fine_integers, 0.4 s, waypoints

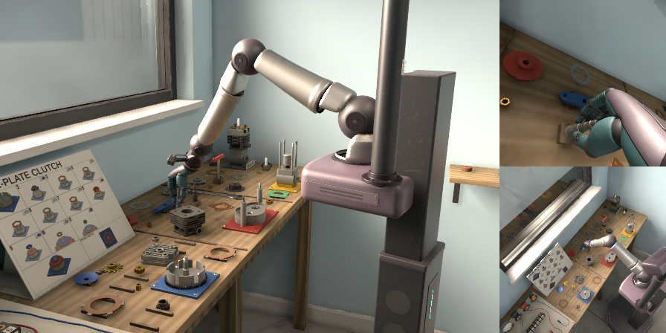R 699 2 63, -1 -1 -100, 99 -17 -1, 12, tips 15 34 124, 21 61 125, 4 61 125, -12 57 122, -28 59 110. Base. Camera -424 1196 618, 55 -79 -26, -82 -57 1
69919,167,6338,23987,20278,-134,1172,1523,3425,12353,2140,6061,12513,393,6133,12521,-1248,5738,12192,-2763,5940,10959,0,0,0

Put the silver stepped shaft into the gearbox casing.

67660,-620,9280,23496,19758,1137,0,1603,4189,12129,2064,5453,12379,391,5750,12417,-1249,5564,12194,-2765,5761,10960,0,0,0
